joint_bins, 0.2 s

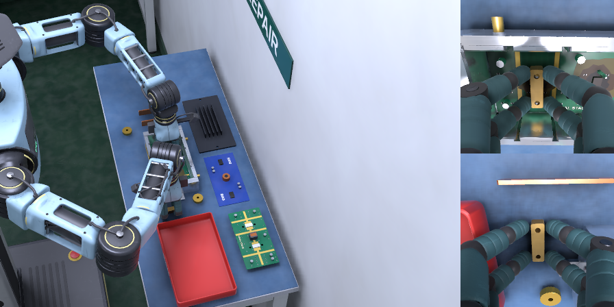R joints 84 49 -94 113 83 -83 -26, 428 -164 814, 0 0 -100, 0 100 0, 15, tips 19 -15 131, 19 16 130, -19 16 131, -19 -14 131. L joints 87 20 -95 91 -94 84 -18, 466 29 826, 0 0 -100, 1 -100 0, 10, tips 19 12 132, 19 -14 131, -19 -13 132, -19 13 132. Torso joints 611. Base. Camera 253 -1244 2349, 19 61 -77, 96 -26 3

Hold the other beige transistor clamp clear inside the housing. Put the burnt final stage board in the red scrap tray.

128 128 128 128 128 128 128 38 128 128 128 128 128 128 128 129 128 128 128 128 128 128 128 128 128 128 128 0 128 121 124 128 138 122 128 139 122 128 118 122 128 128 128 128
